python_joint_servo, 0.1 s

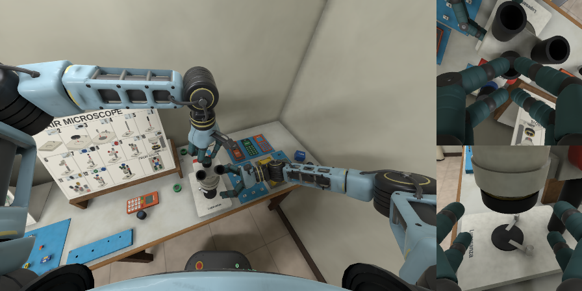R joints 60 46 -103 90 -10 42 144, 397 -17 907, -10 96 -26, 99 12 4, 88, tips 19 -52 131, 19 52 131, -19 51 132, -19 -51 131. L joints 110 25 -101 107 -74 83 -141, 405 35 1089, 2 0 -100, -76 65 -1, 3, tips 19 12 128, 19 -8 127, -19 -8 127, -19 9 127. Torso joints 764. Base. Head 0 50. Camera 131 -1 1460, 64 0 -77, 0 -100 0
right.servo_j([1.040, 0.800, -1.791, 1.563, -0.169, 0.740, 2.520])
right.gripper.move(0.088)
right.move_thumb(0.019, -0.052, 0.131)
right.move_index(0.019, 0.052, 0.131)
right.move_middle(-0.019, 0.051, 0.132)
right.move_ring(-0.019, -0.051, 0.131)
left.servo_j([1.928, 0.441, -1.757, 1.874, -1.292, 1.449, -2.458])
left.gripper.move(0.003)
left.move_thumb(0.019, 0.012, 0.128)
left.move_index(0.019, -0.008, 0.127)
left.move_middle(-0.019, -0.008, 0.127)
left.move_ring(-0.019, 0.009, 0.127)
torso.move(0.764)
base.move(0.000, 0.000, 0.000)
head.move(-0.001, 0.872)

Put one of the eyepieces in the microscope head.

right.servo_j([1.128, 0.931, -1.828, 1.559, -0.277, 0.839, 2.485])
right.gripper.move(0.089)
right.move_index(0.019, 0.053, 0.131)
right.move_ring(-0.019, -0.052, 0.131)
left.servo_j([1.937, 0.439, -1.743, 1.862, -1.275, 1.468, -2.466])
left.gripper.move(0.016)
left.move_thumb(0.019, 0.017, 0.131)
left.move_index(0.019, -0.016, 0.131)
left.move_middle(-0.019, -0.016, 0.131)
left.move_ring(-0.019, 0.016, 0.131)
head.move(-0.003, 0.871)
